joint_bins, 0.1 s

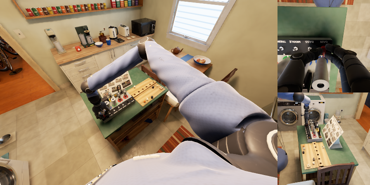R joints 89 3 -115 100 -64 -6 75, 620 173 934, 0 1 -100, -35 94 1, 5, tips 0 -14 176, 15 14 178, -15 13 177. Torso joints 899. Base. Head -17 49. Camera 148 -10 1715, 62 -20 -76, -29 -96 1

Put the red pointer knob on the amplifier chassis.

127 128 128 127 128 128 127 0 128 128 128 128 128 128 128 128 128 128 128 128 128 128 128
